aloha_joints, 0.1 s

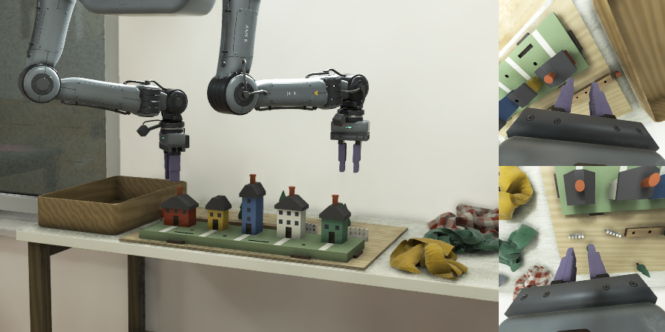R joints -12 -7 32 110 3 -96 -42, 301 -421 208, 0 0 -100, -12 99 0, 25. L joints -16 14 -42 107 14 -86 -15, 242 69 158, 1 0 -100, 71 70 0, 31. Torso joints 704. Base. Camera -1725 -988 517, 91 38 -15, 39 -92 1
[-0.273, 0.240, -0.741, 1.875, 0.238, -1.504, -0.261, 0.33, -0.201, -0.123, 0.562, 1.912, 0.047, -1.674, -0.737, 0.27, 0.704, 0.000, 0.000, 0.000]

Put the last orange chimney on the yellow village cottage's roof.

[-0.289, 0.195, -0.615, 1.820, 0.119, -1.463, -0.429, 0.33, -0.202, -0.123, 0.561, 1.912, 0.047, -1.674, -0.737, 0.27, 0.704, 0.000, 0.000, 0.000]
